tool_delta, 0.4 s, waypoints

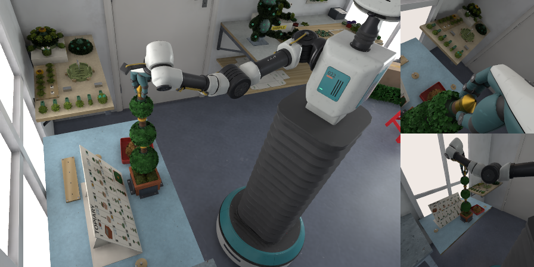R -138 632 803, 0 100 0, -57 0 82, 19, tips 15 29 124, 24 63 125, 6 63 125, -10 42 56, -22 42 51. Base. Camera 1197, 8 71 70, 99 -11 0

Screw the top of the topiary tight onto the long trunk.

R500500499500500429509t500496500i500505500m500504500r501500500l500500500 B500500500
